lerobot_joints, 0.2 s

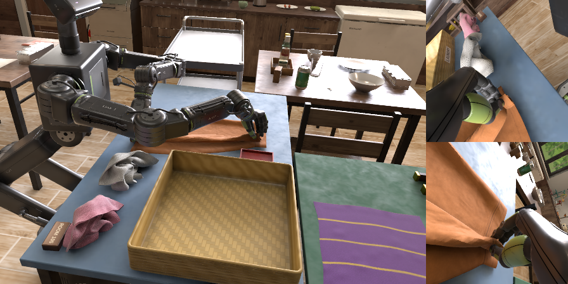R joints 85 22 -79 57 95 -51 -49, 681 -71 35, 35 -2 -94, 30 95 9, 1, tips 15 42 122, 22 58 126, 4 59 127, -12 51 122, -28 52 109. L joints 81 12 -80 122 79 -66 13, 249 -115 36, 0 0 -100, 13 99 0, 0, tips 18 -48 120, 18 -61 126, 4 -54 124, -12 -50 122, -28 -53 110. Torso joints 241. Base. Camera 494 -1165 667, 3 85 -52, 100 0 5
{"right_j1.pos": 84.5, "right_j2.pos": 22.0, "right_j3.pos": -78.9, "right_j4.pos": 57.5, "right_j5.pos": 95.3, "right_j6.pos": -50.5, "right_j7.pos": -48.7, "right_grip.pos": 1, "right_thumb_x.pos": 14.6, "right_thumb_y.pos": 42.5, "right_thumb_z.pos": 122.4, "right_index_x.pos": 22.3, "right_index_y.pos": 57.8, "right_index_z.pos": 126.1, "right_middle_x.pos": 3.8, "right_middle_y.pos": 58.9, "right_middle_z.pos": 126.6, "right_ring_x.pos": -12.2, "right_ring_y.pos": 50.7, "right_ring_z.pos": 121.7, "right_little_x.pos": -27.8, "right_little_y.pos": 52.1, "right_little_z.pos": 109.1, "left_j1.pos": 81.0, "left_j2.pos": 11.6, "left_j3.pos": -79.7, "left_j4.pos": 122.1, "left_j5.pos": 79.0, "left_j6.pos": -65.7, "left_j7.pos": 12.8, "left_grip.pos": 0, "left_thumb_x.pos": 18.5, "left_thumb_y.pos": -48.5, "left_thumb_z.pos": 120.3, "left_index_x.pos": 17.8, "left_index_y.pos": -61.3, "left_index_z.pos": 126.4, "left_middle_x.pos": 4.4, "left_middle_y.pos": -53.6, "left_middle_z.pos": 124.3, "left_ring_x.pos": -12.1, "left_ring_y.pos": -50.1, "left_ring_z.pos": 122.0, "left_little_x.pos": -28.0, "left_little_y.pos": -52.6, "left_little_z.pos": 109.6, "t1.pos": 240.6, "forward.pos": 0.0, "left.pos": 0.0, "turn_left.pos": 0.0}

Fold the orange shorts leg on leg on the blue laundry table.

{"right_j1.pos": 84.6, "right_j2.pos": 21.7, "right_j3.pos": -78.9, "right_j4.pos": 57.3, "right_j5.pos": 95.2, "right_j6.pos": -50.6, "right_j7.pos": -48.6, "right_grip.pos": 0, "right_thumb_x.pos": 16.7, "right_thumb_y.pos": 56.1, "right_thumb_z.pos": 117.1, "right_index_x.pos": 20.7, "right_index_y.pos": 45.6, "right_index_z.pos": 121.6, "right_middle_x.pos": 4.0, "right_middle_y.pos": 51.2, "right_middle_z.pos": 122.9, "right_ring_x.pos": -12.2, "right_ring_y.pos": 51.1, "right_ring_z.pos": 121.8, "right_little_x.pos": -27.7, "right_little_y.pos": 52.5, "right_little_z.pos": 109.1, "left_j1.pos": 81.0, "left_j2.pos": 12.0, "left_j3.pos": -79.7, "left_j4.pos": 122.3, "left_j5.pos": 79.1, "left_j6.pos": -65.7, "left_j7.pos": 12.8, "left_grip.pos": 0, "left_thumb_x.pos": 19.9, "left_thumb_y.pos": -74.0, "left_thumb_z.pos": 104.8, "left_index_x.pos": 19.9, "left_index_y.pos": -34.5, "left_index_z.pos": 115.2, "left_middle_x.pos": 4.5, "left_middle_y.pos": -45.6, "left_middle_z.pos": 120.1, "left_ring_x.pos": -12.1, "left_ring_y.pos": -50.0, "left_ring_z.pos": 122.0, "left_little_x.pos": -27.9, "left_little_y.pos": -53.1, "left_little_z.pos": 109.6, "t1.pos": 240.6, "forward.pos": 0.1, "left.pos": 0.0, "turn_left.pos": 0.0}
